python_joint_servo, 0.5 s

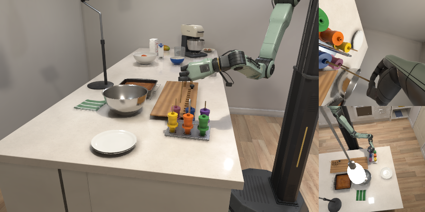R joints -58 23 90 -62 -72 -17, 590 395 258, 68 -63 -38, 68 73 1, 0, tips 22 46 129, 25 64 131, 8 54 75, -14 51 67. Torso joints 823. Base. Camera 496 1556 588, 16 -91 -38, -98 -17 0
arm.servo_j([-1.014, 0.395, 1.564, -1.084, -1.256, -0.290])
arm.gripper.move(0.000)
arm.move_thumb(0.022, 0.046, 0.129)
arm.move_index(0.025, 0.064, 0.131)
arm.move_middle(0.008, 0.054, 0.075)
arm.move_ring(-0.014, 0.051, 0.067)
torso.move(0.823)
base.move(0.000, 0.000, 0.000)

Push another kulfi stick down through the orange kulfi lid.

arm.servo_j([-1.141, 0.577, 1.263, -1.181, -1.326, -0.115])
arm.move_thumb(0.025, 0.064, 0.118)
arm.move_index(0.029, 0.047, 0.119)
